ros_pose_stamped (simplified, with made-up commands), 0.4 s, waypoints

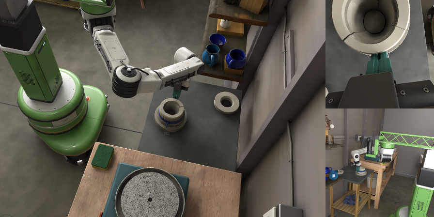R 708 -118 71, -4 -28 -96, -100 10 1, 6. Base. Camera 753 -964 1266, -7 54 -84, 98 20 5
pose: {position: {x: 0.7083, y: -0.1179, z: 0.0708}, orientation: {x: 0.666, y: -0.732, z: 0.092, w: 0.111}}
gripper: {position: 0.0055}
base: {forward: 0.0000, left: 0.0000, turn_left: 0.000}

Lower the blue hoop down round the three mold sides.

pose: {position: {x: 0.7181, y: -0.1197, z: 0.0667}, orientation: {x: 0.615, y: -0.777, z: 0.081, w: 0.106}}
gripper: {position: 0.0000}
base: {forward: -0.0001, left: 0.0001, turn_left: 0.000}
